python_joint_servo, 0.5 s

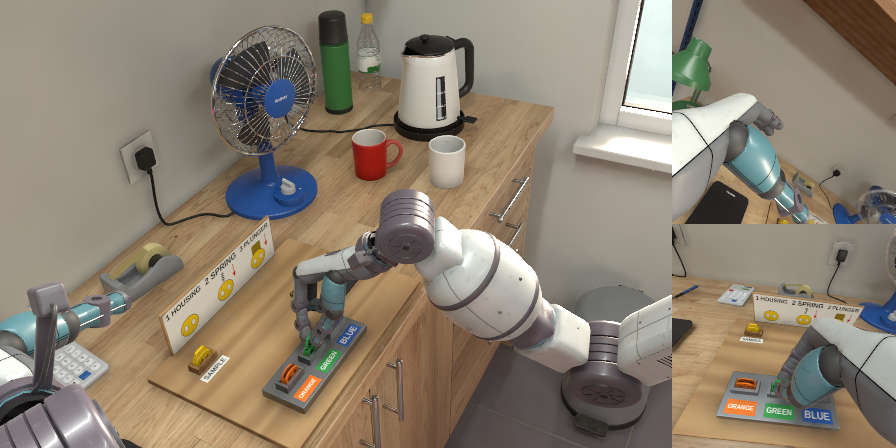R joints 50 13 -11 115 16 -96 47, 748 -137 76, 12 39 -91, 94 -34 -3, 0, tips 22 48 153, 25 68 155, 9 55 79. L joints 75 34 -5 104 60 -76 73, 815 241 456, 31 -87 -37, -94 -34 1, 119, tips 21 13 152, 30 -130 154, 6 -130 154. Torso joints 479. Camera 357 549 873, 35 -72 -60, -92 -38 -8
right.servo_j([0.867, 0.228, -0.188, 2.009, 0.275, -1.676, 0.818])
right.gripper.move(0.000)
right.move_thumb(0.022, 0.048, 0.153)
right.move_index(0.025, 0.068, 0.155)
right.move_middle(0.009, 0.055, 0.079)
left.servo_j([1.305, 0.594, -0.091, 1.822, 1.052, -1.334, 1.275])
left.gripper.move(0.119)
left.move_thumb(0.021, 0.013, 0.152)
left.move_index(0.030, -0.130, 0.154)
left.move_middle(0.006, -0.130, 0.154)
torso.move(0.479)

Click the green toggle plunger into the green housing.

right.servo_j([0.862, 0.233, -0.192, 2.008, 0.273, -1.664, 0.808])
right.move_thumb(0.021, 0.048, 0.153)
right.move_index(0.025, 0.067, 0.155)
